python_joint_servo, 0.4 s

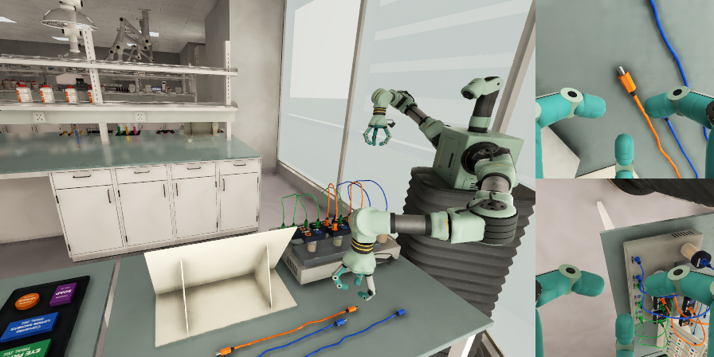R joints 135 49 -109 121 -79 90 129, 371 -167 401, 0 26 -97, 0 97 26, 40, tips 0 -28 132, 24 14 133, -24 14 133. L joints 62 69 -72 79 -126 95 110, 458 536 80, 0 0 -100, -64 77 0, 38, tips 0 27 132, 23 -14 133, -23 -14 133. Torso joints 416. Base. Camera 570 1233 658, 23 -92 -33, -97 -26 4
right.servo_j([2.352, 0.862, -1.911, 2.114, -1.374, 1.571, 2.253])
right.gripper.move(0.040)
right.move_thumb(0.000, -0.028, 0.132)
right.move_index(0.024, 0.014, 0.133)
right.move_middle(-0.024, 0.014, 0.133)
left.servo_j([1.075, 1.210, -1.263, 1.381, -2.207, 1.656, 1.928])
left.gripper.move(0.038)
left.move_thumb(0.000, 0.027, 0.132)
left.move_index(0.023, -0.014, 0.133)
left.move_middle(-0.023, -0.014, 0.133)
torso.move(0.416)
base.move(0.000, 0.000, 0.000)

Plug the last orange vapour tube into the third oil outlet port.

left.servo_j([1.062, 1.207, -1.261, 1.370, -2.204, 1.637, 1.929])
